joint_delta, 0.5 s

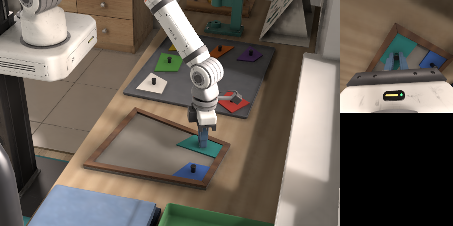R joints 22 58 78 0 44 -46, 656 -246 30, 0 0 -100, 39 -92 0, 14. Torso joints 542. Base. Camera 897 -1498 984, -22 80 -56, 96 27 1

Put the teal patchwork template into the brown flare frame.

R500501499501501500512
